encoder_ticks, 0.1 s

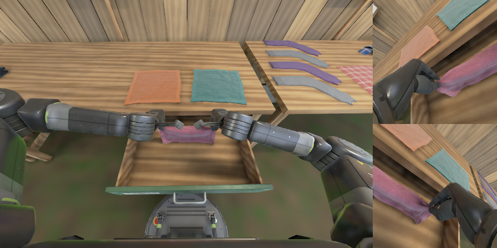R joints 62 42 -69 129 25 -92 74, 456 -124 788, 8 0 -100, 100 0 8, 2, tips 17 35 124, 21 52 126, 4 51 126, -13 47 122, -28 48 109. L joints 96 40 -106 129 35 -81 99, 454 109 787, 8 0 -100, -100 -1 -8, 1, tips 15 -38 125, 21 -54 127, 2 -53 126, -13 -47 122, -27 -49 109. Torso joints 192. Base. Head 0 47. Camera 146 0 1263, 56 0 -83, 0 -100 0
2754,2526,1265,3519,2336,998,2888,2,17,35,124,21,52,126,4,51,126,-13,47,122,-28,48,109,3136,2500,840,3510,2444,1123,3177,1,15,-38,125,21,-54,127,2,-53,126,-13,-47,122,-27,-49,109,192,0,0,2048,2047,2584

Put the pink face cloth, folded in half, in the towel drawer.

2732,2534,1249,3546,2304,992,2907,0,21,76,102,18,26,113,5,38,119,-13,48,122,-28,49,109,3119,2496,824,3538,2408,1100,3208,0,21,-81,101,18,-28,114,5,-40,119,-13,-48,122,-27,-50,109,192,0,0,2048,2048,2583
